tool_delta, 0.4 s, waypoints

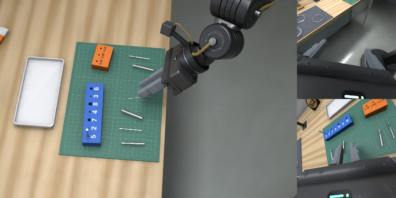R 37 955 543, -72 68 -15, 14 35 93, 20. L 410 826 -110, -53 56 64, 83 20 51, 110. Camera 1015, 4 88 48, 100 -5 0

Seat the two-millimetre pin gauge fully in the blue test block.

R479519497495504451500 L500500500
